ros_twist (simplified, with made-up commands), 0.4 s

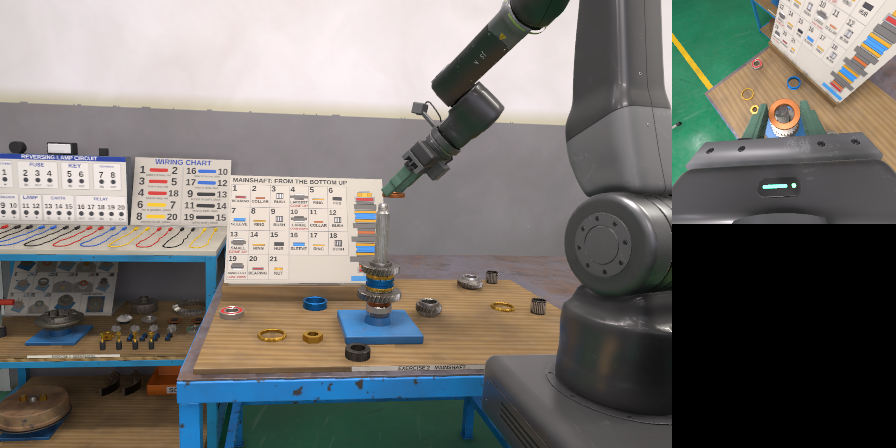R 528 189 321, 43 57 -70, 80 -60 0, 45. Base. Camera -460 409 403, 98 -10 -16, -10 -99 3

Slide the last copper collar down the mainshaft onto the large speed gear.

twist: {linear: {x: 0.009, y: 0.042, z: -0.012}, angular: {x: 0.00, y: 0.00, z: 0.00}}
gripper: {position: 0.034}
cmd_vel: {linear: {x: 0.000, y: 0.000}, angular: {z: 0.000}}
